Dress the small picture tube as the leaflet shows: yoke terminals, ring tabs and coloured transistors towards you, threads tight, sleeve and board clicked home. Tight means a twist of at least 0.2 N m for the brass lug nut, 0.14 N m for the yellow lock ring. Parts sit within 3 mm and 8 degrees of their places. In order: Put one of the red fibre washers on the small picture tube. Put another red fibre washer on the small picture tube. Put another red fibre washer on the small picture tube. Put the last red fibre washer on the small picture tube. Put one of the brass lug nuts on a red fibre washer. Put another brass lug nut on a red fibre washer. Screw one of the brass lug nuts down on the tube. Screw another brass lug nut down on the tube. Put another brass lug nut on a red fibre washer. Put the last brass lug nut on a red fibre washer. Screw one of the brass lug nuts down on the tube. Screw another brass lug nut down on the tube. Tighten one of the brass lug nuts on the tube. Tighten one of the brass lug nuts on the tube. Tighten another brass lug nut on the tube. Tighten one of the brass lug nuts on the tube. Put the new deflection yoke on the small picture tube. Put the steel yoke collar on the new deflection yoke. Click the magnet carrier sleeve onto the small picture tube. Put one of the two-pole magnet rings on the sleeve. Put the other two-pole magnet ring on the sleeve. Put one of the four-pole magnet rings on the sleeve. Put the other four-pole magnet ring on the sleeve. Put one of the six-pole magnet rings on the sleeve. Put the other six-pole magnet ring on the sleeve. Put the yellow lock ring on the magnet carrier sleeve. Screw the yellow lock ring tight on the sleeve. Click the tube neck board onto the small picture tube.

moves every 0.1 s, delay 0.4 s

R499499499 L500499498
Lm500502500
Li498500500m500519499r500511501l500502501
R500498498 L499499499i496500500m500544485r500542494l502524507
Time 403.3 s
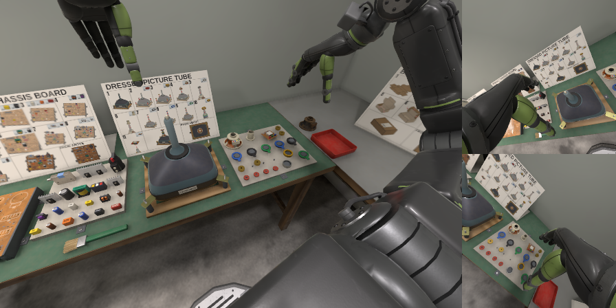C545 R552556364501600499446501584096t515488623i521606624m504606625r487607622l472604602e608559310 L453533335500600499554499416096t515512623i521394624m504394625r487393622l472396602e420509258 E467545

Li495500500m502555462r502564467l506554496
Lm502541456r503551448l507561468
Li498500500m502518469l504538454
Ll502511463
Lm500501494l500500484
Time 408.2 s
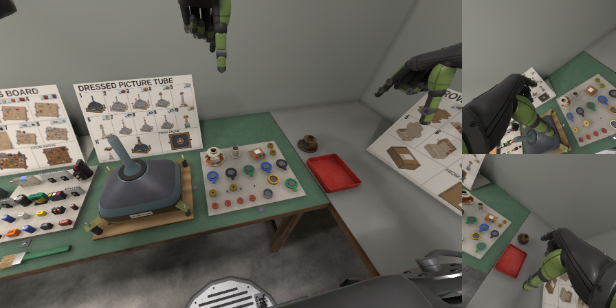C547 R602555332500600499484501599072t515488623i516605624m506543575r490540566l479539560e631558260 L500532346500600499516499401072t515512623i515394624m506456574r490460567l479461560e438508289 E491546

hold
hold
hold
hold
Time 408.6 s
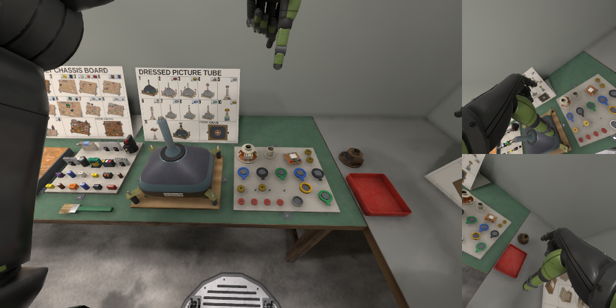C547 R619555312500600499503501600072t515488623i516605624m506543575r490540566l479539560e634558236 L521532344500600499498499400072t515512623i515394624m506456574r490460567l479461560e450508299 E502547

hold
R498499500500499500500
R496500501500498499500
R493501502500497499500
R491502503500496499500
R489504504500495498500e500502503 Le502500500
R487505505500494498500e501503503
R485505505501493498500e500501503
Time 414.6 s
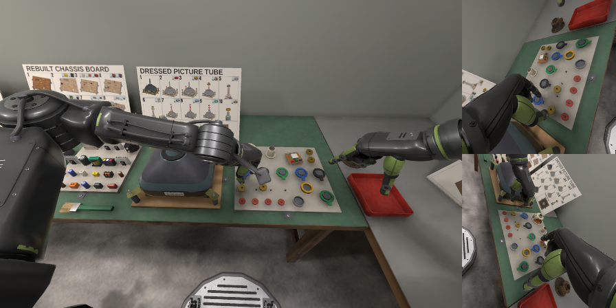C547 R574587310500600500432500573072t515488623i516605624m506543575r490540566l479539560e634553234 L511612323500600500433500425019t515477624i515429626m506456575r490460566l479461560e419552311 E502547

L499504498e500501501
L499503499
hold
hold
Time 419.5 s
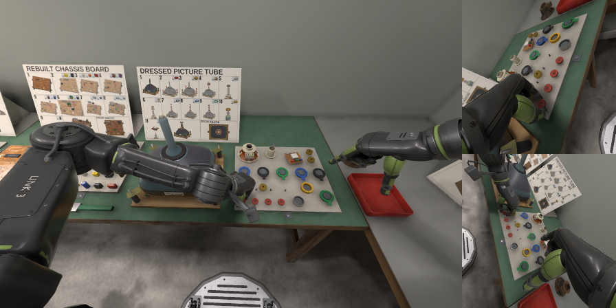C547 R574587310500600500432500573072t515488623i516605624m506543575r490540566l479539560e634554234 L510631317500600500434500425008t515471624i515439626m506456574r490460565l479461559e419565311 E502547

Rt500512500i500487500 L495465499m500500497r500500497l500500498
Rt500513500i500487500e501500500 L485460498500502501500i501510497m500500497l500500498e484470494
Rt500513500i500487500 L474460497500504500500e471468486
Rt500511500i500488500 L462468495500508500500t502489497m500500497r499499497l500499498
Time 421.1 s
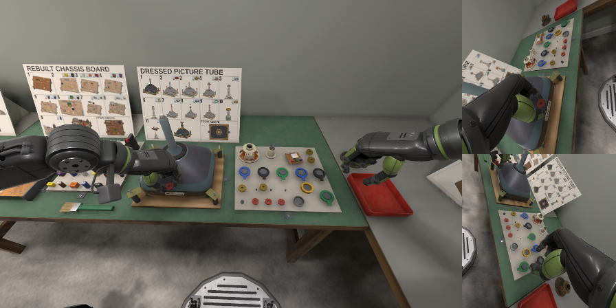C547 R575587310500600500432500573016t515524624i515568625m506543573r490540565l479539559e635553234 L453604314500600501422501438008t515470624i515439626m506455563r490457556l478458550e370553259 E502547

R485509503500499500500 L455501524500492500500
R477514505500498500500 L467502537500495500500
R471519506500498500500 L480502547
R464524507500497500500 L494502552
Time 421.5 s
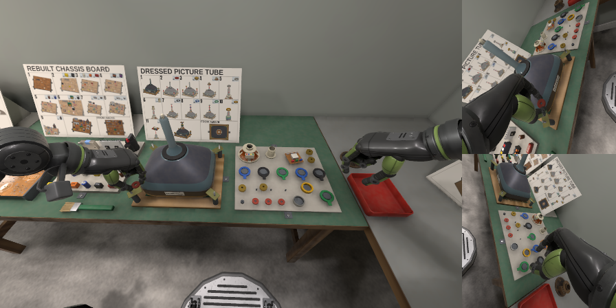C547 R574587310500600500432500573017t515524625i516570625m506543574r490540566l478539560e635554234 L433604316500600500429500430008t515470624i515439626m506455563r490457556l478458550e367556244 E502547

R458527507500496500500 L502503554
R456529507500496500500 L506503554500499501500
R456529506500497500500 L507502552e519486548
R458528505501498500500 L507501548
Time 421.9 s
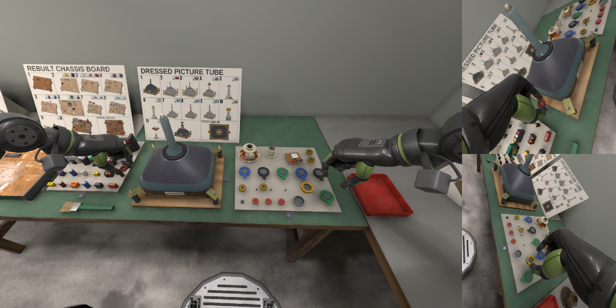C547 R563594312500600500430500571018t515524625i516570626m506543574r490540566l478539560e634560243 L420605332501600500433501426008t515470624i515439626m506455562r490457556l478458550e367556247 E502547

R462527505501499500500 L505499544
R470525504 L505503534
R478521502 L504505525
R487516500 L503506515
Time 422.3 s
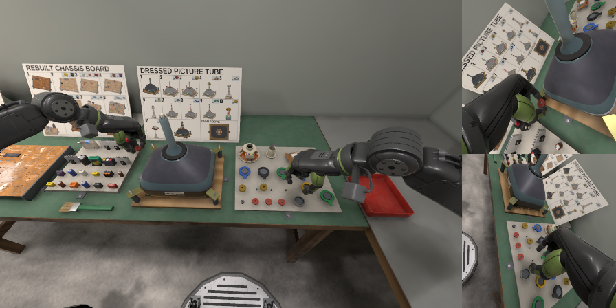C547 R544607314500600499426501567018t515524625i516570626m506543574r490540566l478539560e627576261 L423607355500600499433500425008t515470624i515439626m506455562r490457556l478458550e373552268 E502547

R493512500 L502505508
R498507500 L501504503
R500504499 L501502501
L501501499
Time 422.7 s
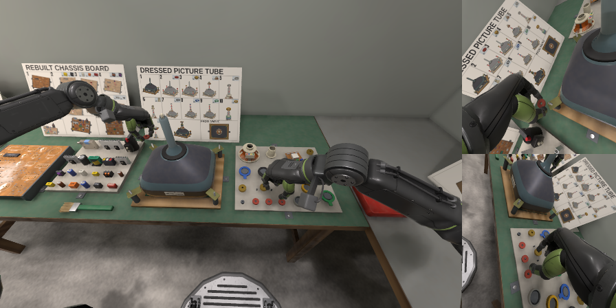C548 R531618316501600500425501567018t515524625i516570626m506543574r490540566l478539560e617588271 L424609369500600500433500425008t515470624i515439626m506455562r490457556l478458550e382552283 E502547

hold
L500499499
hold
hold
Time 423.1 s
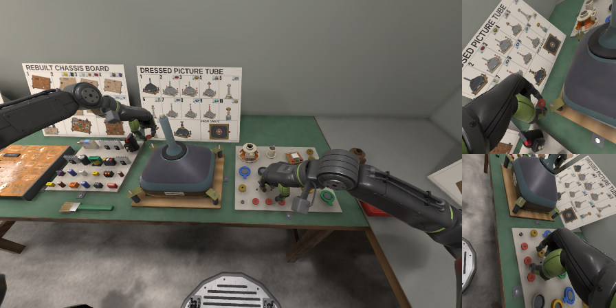C547 R531620316500600500425500567018t515524625i516570626m506543574r490540566l478539560e617589271 L425611371500600500433500425008t515470624i515439626m506455562r490457556l478458550e383553284 E502547

hold
hold
hold
R501498499 L502498499
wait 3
L500499499
hold
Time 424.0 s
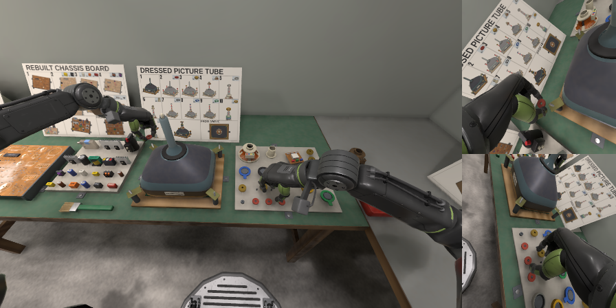C547 R531620316500600500425500567018t515524625i516570626m506543574r490540566l478539560e617589271 L425611371500600500434500425008t515470624i515439626m506455562r490457556l478458550e383553284 E502547

hold
L501499498
L502500496
L502501495501500500500
L502501494
L502501494
L502501495500500499500
L502502496
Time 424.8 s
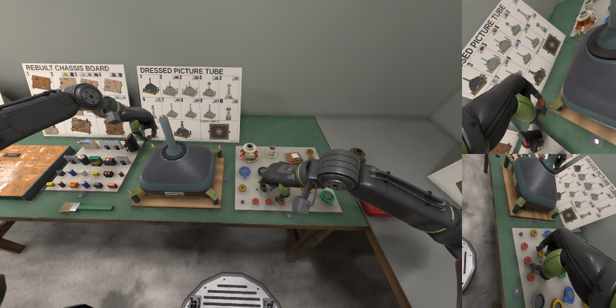C547 R531620316500600500425500567018t515524625i516570626m506543574r490540566l478539560e617589271 L425611370500600500434500425008t515470624i515439626m506455562r490457556l478458550e382553284 E502547

L501503496
L501504497
L501504498
L501503499
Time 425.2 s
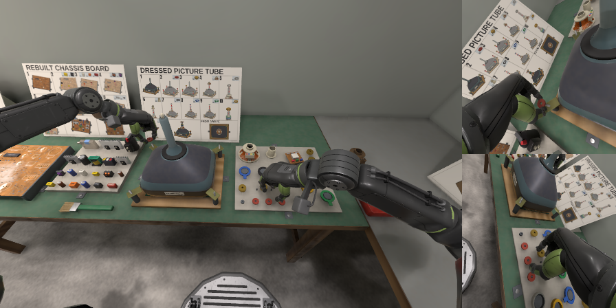C547 R531620316500600500425500567018t515524625i516570626m506543574r490540566l478539560e617589271 L426612368501600501434501425008t515470624i515439626m506455562r490457556l478458550e381553282 E502547

L500503501
L500503501
L501503501
L501503501
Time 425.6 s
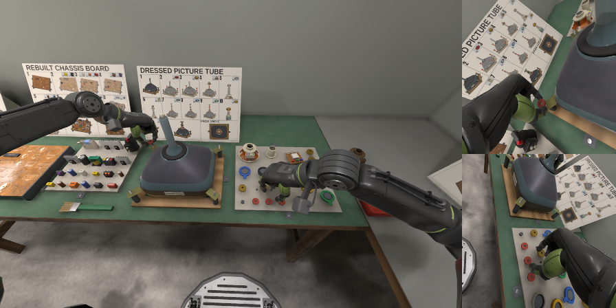C547 R531620316500600500425500567018t515524625i516570626m506543574r490540566l478539560e617589271 L426614367501600501434501425008t515470624i515439626m506455562r490457556l478458550e381554281 E502547

L500503500
L500503499
L500503498e501497501
L501504498e501498502
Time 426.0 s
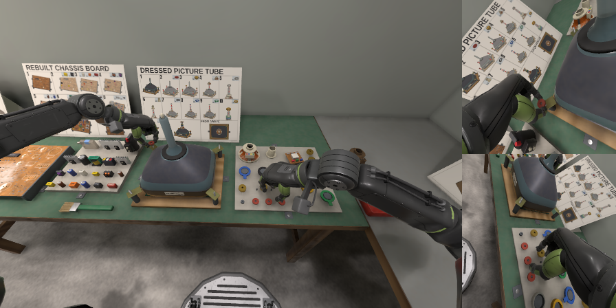C547 R531620316500600500425500567018t515524625i516570626m506543574r490540566l478539560e617589271 L426616368501600501434501425008t515470624i515439626m506455562r490457556l478458550e381555282 E502547

L501503499
L501503499
L500502499
L500503499
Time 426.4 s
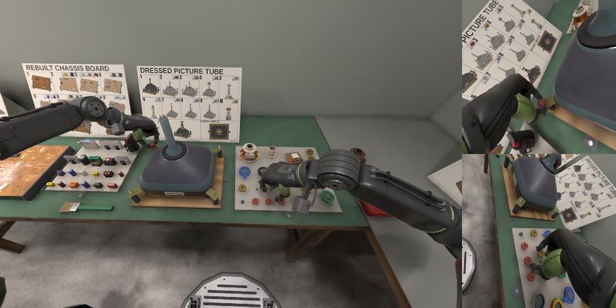C547 R531620316500600500425500567018t515524625i516570626m506543574r490540566l478539560e617589271 L426618368501600501434501425008t515470624i515439626m506455562r490457556l478458550e381555282 E502547

L500503499
L500499499
hold
hold
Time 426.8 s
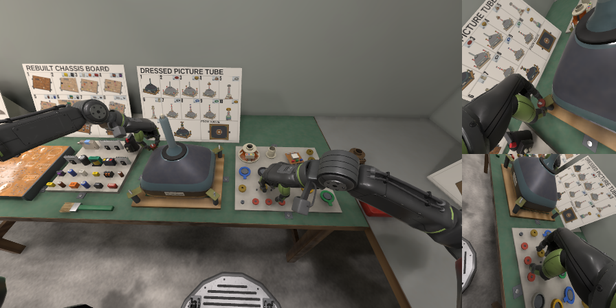C547 R531621316500600500425500567018t515524625i516570626m506543574r490540566l478539560e617589271 L426620368501600501434501425008t515470624i515439626m506455562r490457556l478458550e382555283 E502547

hold
hold
hold
R500508499 Lt501492498i501509497
